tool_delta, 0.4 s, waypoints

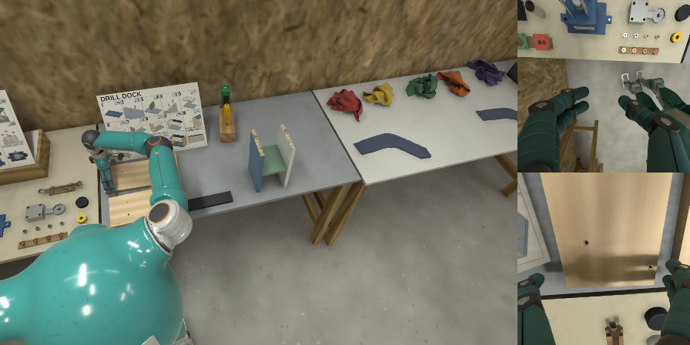R -559 1205 827, 0 100 2, 24 2 -97, 126, tips 0 -90 136, 12 89 137, -12 89 137. L -860 933 409, 0 100 -1, 96 0 28, 41, tips 0 30 146, 12 -29 147, -12 -29 147. Base. Camera 1235, 5 81 58, 100 -7 0

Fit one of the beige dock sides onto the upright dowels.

R499501519501500499500t500500500i500500500m500500500 L500500500500500500499t500500500i500500500m500500500 B500500500
